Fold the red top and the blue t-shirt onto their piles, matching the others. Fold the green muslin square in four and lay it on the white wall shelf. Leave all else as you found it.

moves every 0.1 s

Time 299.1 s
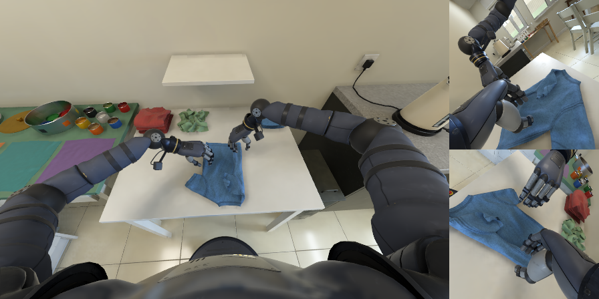C554 R521640353525597499403525503033t515523624i521571625m504571625r488571622l472573609e594571311 L477640336529596501405529495031t515476625i521430625m504430625r488430622l473428609e389593277

R502496472500500506500 L478496523500499507500
R502498475499500505500 L484498522500499506500
R501498478499500505500 L489499522500499506500
R498499479500500505500 L495499522499500506500
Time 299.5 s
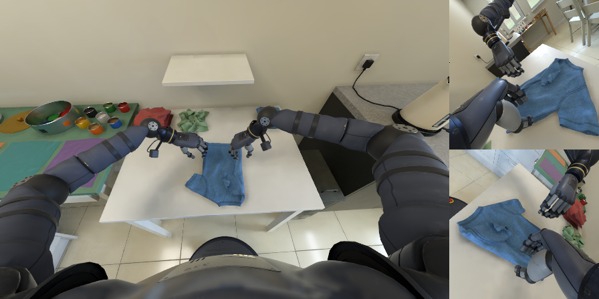C554 R521639343518598499402518503033t515523624i521571625m504571625r488571622l472573609e602572306 L471639344522598501403522493031t515476625i521430625m504430625r488430622l473428609e391590282

R495500480500500504500 L499500522499500505500
R489501480500499504500 L501501523500500505500
R484502480500499504500 L502502524500500505500
R479502480500499503500 L502503524500500505500
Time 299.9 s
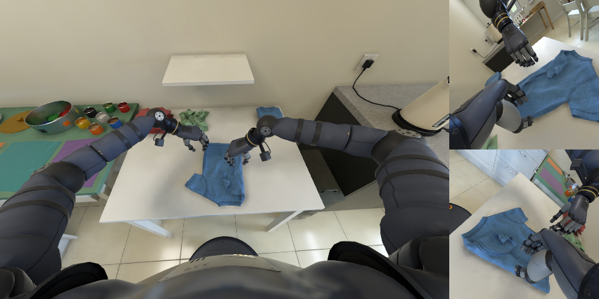C554 R515639334511599500401511502033t515523624i521571625m504571625r488571622l472573609e604573304 L471640355514599500401514493031t515476625i521430625m504430625r488430622l473428609e398588290

R476502480499499503500e492503505 L502504524500500505500
R473502481500499504500 L503504523500500505500
R472501483500499504500 L504504522500500504500
R471502483500500504500 L504504520501500504500
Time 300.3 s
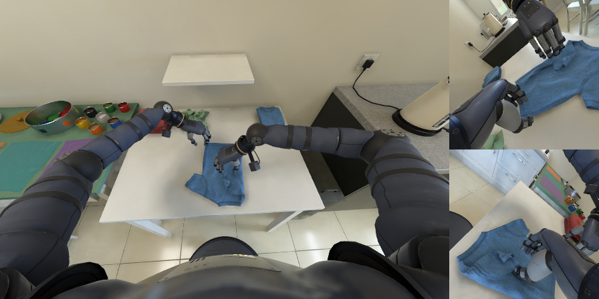C554 R503640326506600500400506501033t515523624i521571625m504571625r488571622l472573609e600576306 L472641365507600500400507493031t515476625i521430625m504430625r488430622l473428609e407586297

R471502486500500504500 L504505518501500505500
R472503488500499504500 L503505515500500505500
R474503491500499504500 L504505511500500504500
R477504494 L504505508500500503500
